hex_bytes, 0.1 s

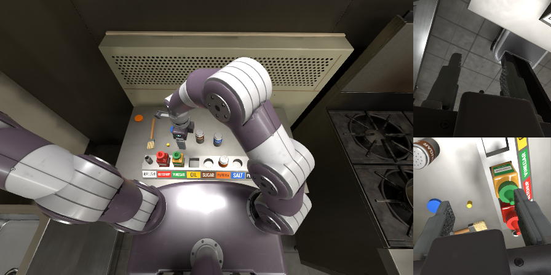R -96 603 342, -2 100 1, -12 1 -99, 75. L -453 623 162, 1 100 0, 97 -1 26, 49. Base. Head 0 60. Camera 1696, 0 87 50, 100 0 0

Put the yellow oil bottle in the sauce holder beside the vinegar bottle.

8ED71581A81E7F071434B800800800800800800799800800800800800
